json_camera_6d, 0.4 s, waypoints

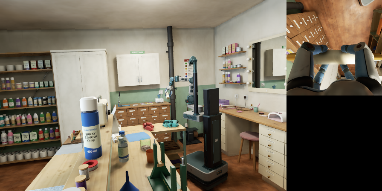R 380 -4 2537, -23 92 33, -76 5 -65, 62, tips 0 -40 157, 40 0 157, 0 41 157, -41 0 157. Base. Camera 564, -6 -99 -10
{"arm": {"position": [0.380, -0.004, 2.537], "rotation": [0.613, 0.400, -0.681, -0.757, 0.049, -0.652], "gripper": 0.062, "thumb": [0.000, -0.040, 0.157], "index": [0.040, 0.000, 0.157], "middle": [0.000, 0.041, 0.157], "ring": [-0.041, 0.000, 0.157]}, "base": [0.000, 0.000, 0.000]}

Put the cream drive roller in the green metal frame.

{"arm": {"position": [0.380, -0.006, 2.537], "rotation": [0.613, 0.401, -0.681, -0.757, 0.049, -0.652], "gripper": 0.048, "thumb": [0.000, -0.022, 0.152], "index": [0.011, 0.001, 0.146], "middle": [-0.002, 0.011, 0.145], "ring": [-0.011, 0.001, 0.144]}, "base": [-0.126, 0.011, -0.181]}
